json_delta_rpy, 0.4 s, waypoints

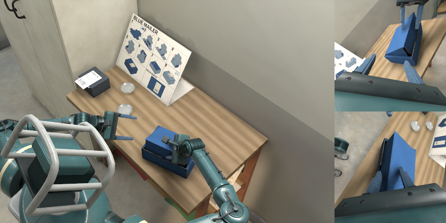R 509 -28 122, 15 59 -79, 79 41 45, 47. L 486 154 160, 67 -61 -42, -68 -27 -68, 78. Base. Camera -163 -496 1340, 52 38 -76, 58 -81 0

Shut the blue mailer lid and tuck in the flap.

{"right": {"position": {"x": 0.1, "y": 0.0, "z": -1.0}, "rotation": {"roll": -0.1, "pitch": 0.3, "yaw": 0.1}, "grip": 0.46}, "left": {"position": {"x": -0.6, "y": 10.0, "z": 4.0}, "rotation": {"roll": 0.1, "pitch": -0.3, "yaw": -0.3}}, "base": {"forward": 0.4, "left": 0.1, "turn_left": 0.0}}
